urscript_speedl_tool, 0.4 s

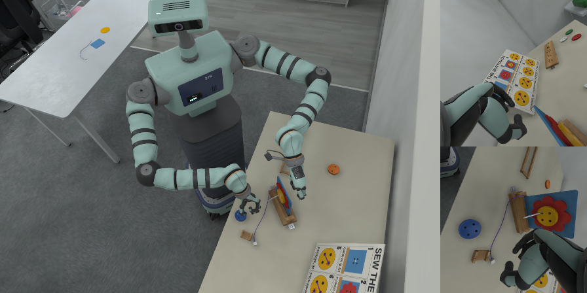R -10 1028 340, -19 75 -63, 87 43 25, 10, tips 15 23 90, 15 55 92, 5 36 63. L 163 927 380, 5 98 -17, -29 18 94, 10, tips 15 -24 91, 15 -55 92, 5 -37 62. Base. Camera 1149, -10 84 54, 99 12 0

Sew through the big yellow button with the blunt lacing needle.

speedl(in_tool([0.050, 0.002, -0.053, 0.22, -0.40, -0.52]), a=5) # right
rq_move(222) # right
set_thumb([0.000, 0.000, 0.000]) # right
set_index([0.000, 0.000, 0.000]) # right
set_middle([0.000, 0.000, 0.000]) # right
speedl(in_tool([0.009, 0.000, -0.001, -0.01, 0.00, -0.01]), a=5) # left
rq_move(226) # left
set_thumb([0.000, 0.000, 0.000]) # left
set_index([0.000, 0.000, 0.000]) # left
set_middle([0.000, 0.000, 0.000]) # left
set_base([0.000, 0.000, 0.000])
